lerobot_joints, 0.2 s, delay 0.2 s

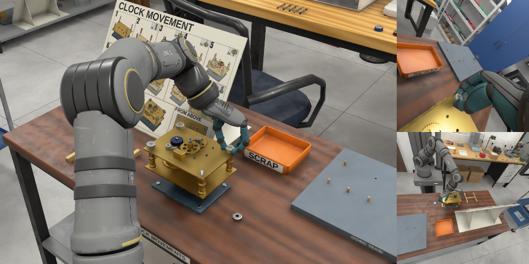R joints -50 35 -25 81 -23 73 106, 505 153 118, 0 0 -100, 35 -94 0, 10, tips 12 27 104, 20 50 105, 4 50 105. Torso joints 530. Base. Camera -143 -296 702, 63 52 -57, 63 -78 -1
{"j1.pos": -49.8, "j2.pos": 35.1, "j3.pos": -25.4, "j4.pos": 81.4, "j5.pos": -23.4, "j6.pos": 73.1, "j7.pos": 105.8, "grip.pos": 13, "thumb_x.pos": 12.5, "thumb_y.pos": 27.0, "thumb_z.pos": 104.2, "index_x.pos": 19.8, "index_y.pos": 49.7, "index_z.pos": 105.0, "middle_x.pos": 4.5, "middle_y.pos": 50.2, "middle_z.pos": 104.9, "t1.pos": 529.8, "forward.pos": 0.0, "left.pos": 0.0, "turn_left.pos": 0.0}

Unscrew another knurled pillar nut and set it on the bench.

{"j1.pos": -44.3, "j2.pos": 15.5, "j3.pos": -20.1, "j4.pos": 108.1, "j5.pos": -34.7, "j6.pos": 33.4, "j7.pos": 66.0, "grip.pos": 0, "thumb_x.pos": 13.6, "thumb_y.pos": 39.2, "thumb_z.pos": 100.5, "index_x.pos": 18.5, "index_y.pos": 43.4, "index_z.pos": 102.7, "middle_x.pos": 4.6, "middle_y.pos": 46.2, "middle_z.pos": 103.3, "t1.pos": 529.8, "forward.pos": 0.0, "left.pos": -0.1, "turn_left.pos": 0.0}
